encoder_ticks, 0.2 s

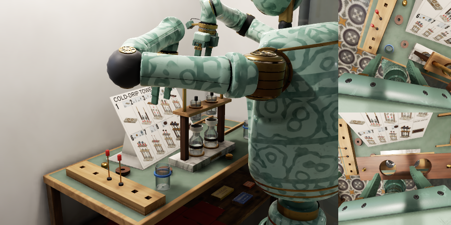R joints 118 35 -78 119 150 -126 131, 400 -118 380, 17 0 -98, 0 -100 0, 74. L joints 103 39 -76 123 136 -126 129, 419 136 306, 17 0 -99, 1 -100 0, 65. Torso joints 301. Base. Camera -153 1047 564, 49 -83 -27, -86 -51 -2
3388,2444,1161,3402,3751,611,3543,74,3220,2488,1180,3445,3599,617,3515,65,301,0,0,2048

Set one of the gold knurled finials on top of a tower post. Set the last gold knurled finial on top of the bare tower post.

3388,2445,1161,3403,3751,612,3543,74,3220,2488,1180,3445,3599,617,3515,65,301,0,0,2047
